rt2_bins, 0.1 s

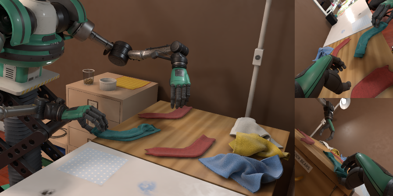R 365 -98 198, 71 9 -69, 69 9 72, 25, tips 15 28 124, 21 68 125, 4 68 125, -12 66 122, -27 68 109. L 586 113 263, 1 0 -100, -25 97 0, 42, tips 15 -18 124, 21 -75 125, 4 -75 126, -13 -76 122, -27 -78 109. Base. Camera 748 -1023 670, -22 92 -33, 97 25 7

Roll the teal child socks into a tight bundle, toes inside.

0 128 128 128 128 128 128 198 128 132 128 128 124 128 128 124 128 128 127 128 128 127 128 128 128 128 128 128 128 144 128 128 128 128 128 128 128 128 128 128 128 128 128 128 128 128 128 128
